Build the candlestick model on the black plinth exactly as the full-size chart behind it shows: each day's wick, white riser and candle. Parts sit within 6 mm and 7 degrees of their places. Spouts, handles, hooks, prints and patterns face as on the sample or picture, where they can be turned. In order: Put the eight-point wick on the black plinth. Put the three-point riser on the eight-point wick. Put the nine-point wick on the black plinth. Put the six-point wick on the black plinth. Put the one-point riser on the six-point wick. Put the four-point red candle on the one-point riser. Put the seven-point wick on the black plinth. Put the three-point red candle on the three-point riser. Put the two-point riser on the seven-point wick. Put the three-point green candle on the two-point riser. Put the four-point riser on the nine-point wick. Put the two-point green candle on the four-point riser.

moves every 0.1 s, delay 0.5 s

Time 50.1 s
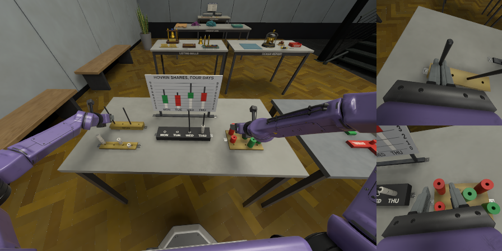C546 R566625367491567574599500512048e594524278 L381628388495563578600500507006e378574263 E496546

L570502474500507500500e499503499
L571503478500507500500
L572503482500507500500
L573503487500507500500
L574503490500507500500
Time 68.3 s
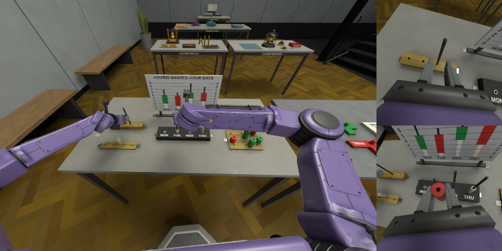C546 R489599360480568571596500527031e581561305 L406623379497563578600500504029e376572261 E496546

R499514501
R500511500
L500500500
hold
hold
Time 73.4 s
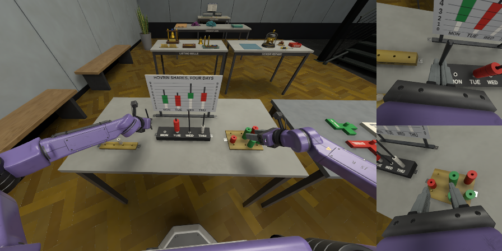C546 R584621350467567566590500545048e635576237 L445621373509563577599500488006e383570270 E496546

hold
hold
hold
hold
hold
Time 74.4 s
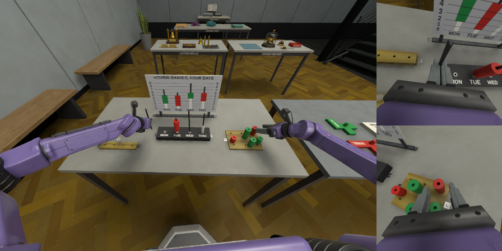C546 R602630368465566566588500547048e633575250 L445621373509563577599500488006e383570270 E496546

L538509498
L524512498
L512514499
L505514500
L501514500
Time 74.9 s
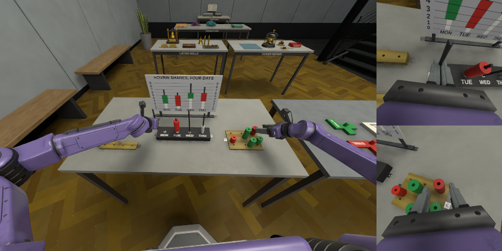C546 R602630368465566566588500547048e633575250 L457622373509563577599500488006e389570277 E496546

hold
hold
hold
hold
hold
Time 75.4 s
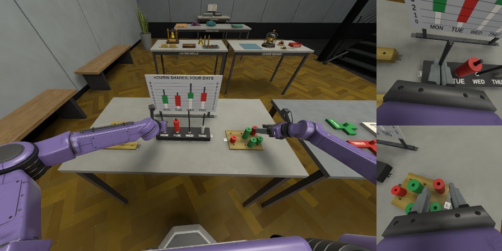C546 R602630368465566566588500547048e633575250 L464627372509563577599500488006e394572281 E496546

R495510507 L500508500
R491519514 L500515500
R489526518 L500515500
R490526519500500499500e492504524 L500511500500500500521
R493519513e494505517
hold
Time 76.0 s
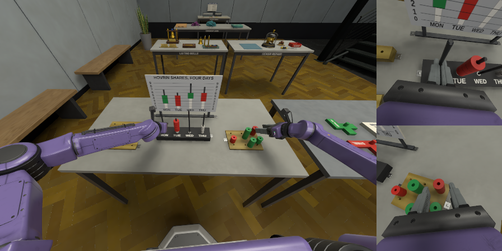C546 R601630368465566566588500547048e633575251 L463628372509563577599500488006e394573281 E496546

hold
R500500500500500500472
hold
R500499500 L499499499
L498495490
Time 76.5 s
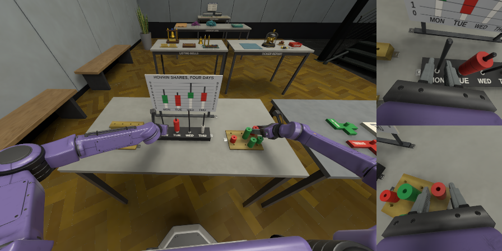C546 R598639374465567566588500547048e631575259 L464632372509563577599500488027e394574281 E496546

R500497500 L497490480
R500490500 L494487471
R499480500 L488486468500499500500
R496467502 L474491466499498500500
R492457505500501500500 L460496467499496500508
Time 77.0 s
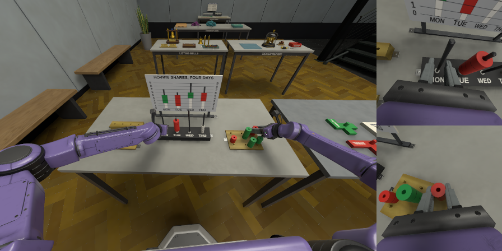C546 R598639374465567566588500547031e631576259 L463632372509563577599500488027e394574281 E496546

R486452509 L446502468498495500500
R480451512500502500500 L436506470498494500500
R469455509500504500500 L430508475498493500500
R459460505500505500500 L427510479497493500500
R448466498501507500500 L426510483497492500500
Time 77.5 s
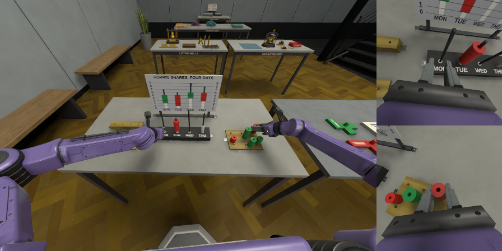C546 R597631374465567566588500547031e631574258 L457628360508563577599500490035e385571273 E496546

R441470494501507500500 L426510487497493500500
R437475489501508500500 L426510490498492500500
R435478487500508500500 L428509493498493500500
R434480485500508500500e491493521 L437508495498493500500
R434482484500508500500 L450506497
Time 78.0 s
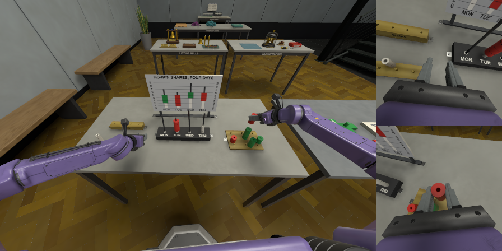C546 R585614377468567567590500543031e630571261 L432630350501565576600500498035e372572253 E496546

R434483483500508501500 L468504499499497500500
R435484483500508501500
R436484483501508500500 L493501500
R438485483501508500500
R447487485500507500500
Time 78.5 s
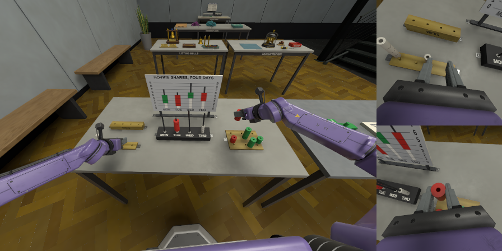C546 R561606372475567570594500533031e627568268 L406634347495567574600500507035e368574237 E496546

R457490488500505500500
R473494492
hold
hold
hold
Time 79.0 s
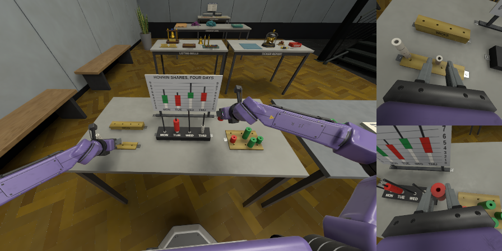C546 R537600365483566573597500523031e618562281 L401634347494568573600500508035e367574235 E496546

hold
hold
R495492505
R489484510
R480478518
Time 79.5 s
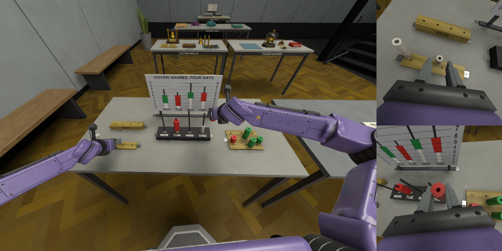C546 R530598363485566573598500521031e613559285 L401634347494568573600500508035e367574235 E496546

R474479522 L500500500
R475489521
R480499517
R488508510
R495512505
R499514502
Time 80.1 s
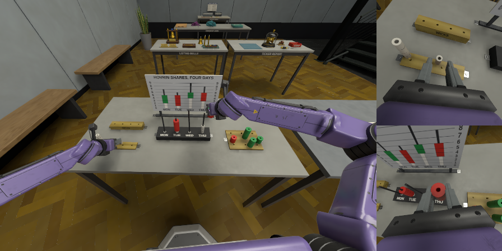C546 R525593367485567573598500521031e608557289 L401634347494568573600500508035e367574235 E496546

R500513500
R500510500
hold
R500502500
hold
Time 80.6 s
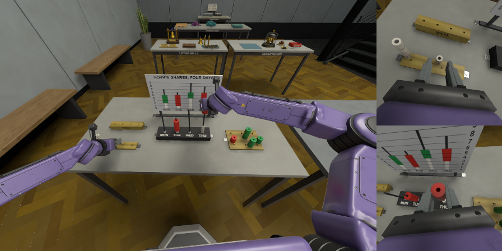C546 R520595372485567573598500521031e603557293 L402634347494568573600500508035e367574235 E496546

hold
R500507500 L499508508
R499516500 L499515515
R499529500e499514504 L498520520
R500539501e499518505 L499520520e504505523
R500545500e499522505 L499514515
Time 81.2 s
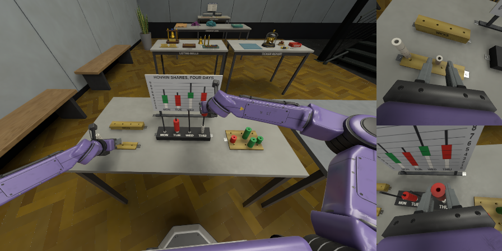C546 R520598372485566573598500521031e603558293 L402634347494568573600500508035e367574235 E496546

R500546499 L500508508500500500473
R500539498 L500502503
R500530498 L500499500
R500518499
R500509500500501500517 L500497500
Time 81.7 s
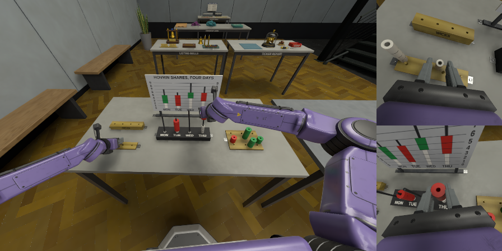C546 R520608372485567573598500521031e603562294 L401641353494568573600500508035e369575242 E496546

R500503500 L500490500
L502481500
L510471501500501500500
R501499498 L522463502500502500500
R503495490 L538460504500504500500
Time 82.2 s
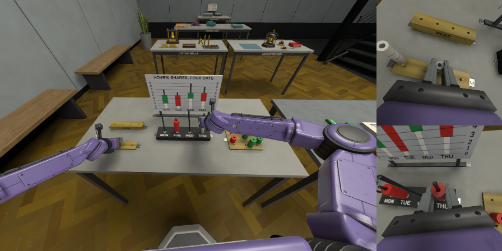C546 R520619372485566573598500521042e603568295 L401641354494568573600500508017e369575243 E496546

R505489478 L554459505500506500500
R510483463 L565461506500507500500
R515479452 L571463506500507500500
R520481450500501500500 L573465506500508500500
R525485454499502500500 L573466506500508500500
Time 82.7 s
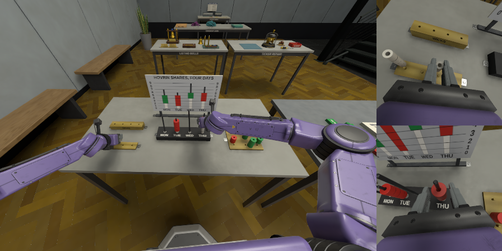C546 R520619371485566573598500520048e603567295 L406631354495568574600500507017e369573243 E496546

R537494462499503500500 L573466506500508500500e524484541
R550504470498504500500 L570467506500508500500
R562512477498504500500 L562472505500507500500
R569517483498505500500 L550477504500506500500
R572520487498505500500 L533485502
